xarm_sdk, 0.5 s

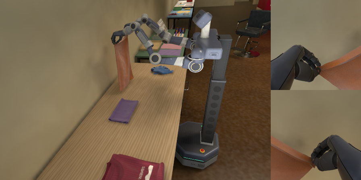R 750 -130 1369, 44 0 -90, 90 0 44, 0, tips 17 45 122, 21 54 125, 4 54 125, -12 49 122, -27 52 109. L 751 126 1368, 44 0 -90, -90 0 -44, 0, tips 15 -42 123, 21 -56 126, 3 -55 125, -12 -49 122, -28 -52 109. Base. Camera 114 1456 1801, 30 -79 -54, -95 -30 -9
right.set_servo_cartesian([749.8, -130.4, 1368.8, 153.9, 0.0, 89.8])
right.set_gripper_position(0)
right.move_thumb(17.0, 45.2, 121.9)
right.move_index(20.9, 53.5, 124.7)
right.move_middle(4.1, 54.2, 125.1)
right.move_ring(-12.5, 49.3, 121.8)
right.move_little(-27.1, 52.1, 109.5)
left.set_servo_cartesian([750.9, 125.9, 1368.4, -154.0, -0.1, -90.0])
left.set_gripper_position(0)
left.move_thumb(15.3, -41.8, 122.7)
left.move_index(21.5, -56.0, 125.7)
left.move_middle(3.5, -55.0, 124.9)
left.move_ring(-12.4, -49.2, 121.8)
left.move_little(-28.0, -52.1, 109.3)
base.move(0.0, 0.0, 0.0)

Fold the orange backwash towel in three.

right.set_servo_cartesian([710.0, -133.0, 1325.5, 155.9, 0.1, 89.8])
right.set_gripper_position(1)
right.move_thumb(17.4, 57.0, 116.7)
right.move_index(20.1, 44.5, 120.9)
right.move_middle(4.3, 49.5, 122.8)
right.move_little(-27.0, 52.1, 109.5)
left.set_servo_cartesian([710.3, 127.9, 1325.2, -155.9, 0.1, -90.0])
left.move_thumb(17.1, -56.2, 116.9)
left.move_index(19.9, -45.4, 121.2)
left.move_middle(4.8, -50.4, 122.7)
left.move_ring(-12.4, -49.6, 121.8)
base.move(0.0, 0.1, 0.0)
